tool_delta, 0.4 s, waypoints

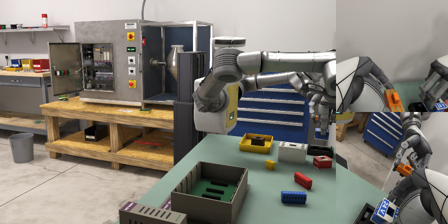R 548 308 1045, -2 100 2, 45 -1 89, 31, tips 15 27 134, 26 74 135, 7 74 135, -11 47 60. L 605 287 1164, -37 62 -69, -88 1 47, 29, tips 14 -19 134, 17 -82 135, 7 -48 68, -11 -47 60. Base. Camera 1218, 0 22 98, 100 1 0

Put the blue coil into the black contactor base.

R499499525500500499485t499519495i499490498m500491497r500499500 L500500500500500500485t503477495i502523495m500500500r500500500 B500500500
